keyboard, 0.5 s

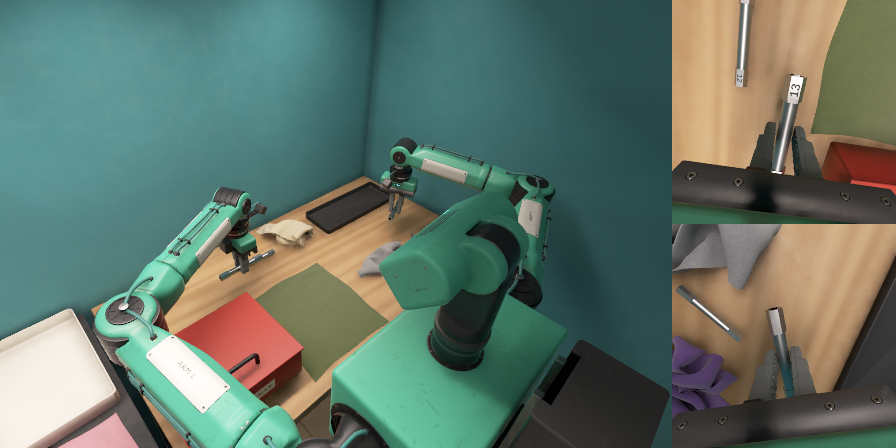R 223 748 1072, 0 100 0, -92 0 40, 16. L -232 752 783, 0 100 0, 68 0 -73, 19. Base. Camera 841, 2 61 79, 100 -3 0

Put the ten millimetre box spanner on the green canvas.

R> a39 r17 s53 e10 x6 L> d95 f4 s5 x5
